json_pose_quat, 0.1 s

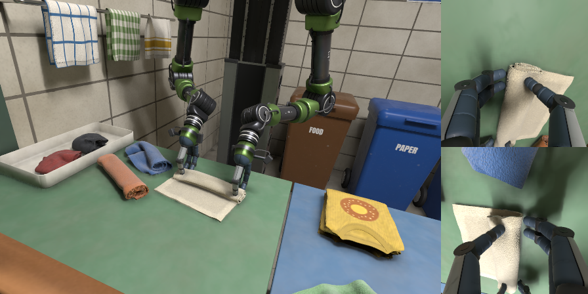R 344 -86 827, 20 0 -98, -98 0 -20, 30, tips 0 -25 145, 12 23 146, -12 22 147. L 368 113 826, 20 0 -98, 98 0 20, 31, tips 0 25 145, 12 -23 146, -12 -23 146. Base. Camera 1011 264 1273, -86 -29 -43, -36 93 8
{"right": {"position": [0.344, -0.086, 0.827], "rotation": [0.071, -0.704, 0.703, -0.070], "gripper": 0.030, "thumb": [0.000, -0.025, 0.145], "index": [0.012, 0.023, 0.146], "middle": [-0.012, 0.022, 0.147]}, "left": {"position": [0.368, 0.113, 0.826], "rotation": [0.071, 0.704, 0.703, 0.069], "gripper": 0.031, "thumb": [0.000, 0.025, 0.145], "index": [0.012, -0.023, 0.146], "middle": [-0.012, -0.023, 0.146]}, "base": [0.000, 0.000, 0.000]}

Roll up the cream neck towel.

{"right": {"position": [0.347, -0.086, 0.828], "rotation": [0.066, -0.704, 0.704, -0.064], "gripper": 0.022, "thumb": [0.000, -0.021, 0.145], "index": [0.012, 0.018, 0.146], "middle": [-0.012, 0.017, 0.147]}, "left": {"position": [0.371, 0.114, 0.826], "rotation": [0.065, 0.705, 0.704, 0.063], "gripper": 0.023, "thumb": [0.000, 0.020, 0.145], "index": [0.012, -0.019, 0.146], "middle": [-0.012, -0.018, 0.146]}}
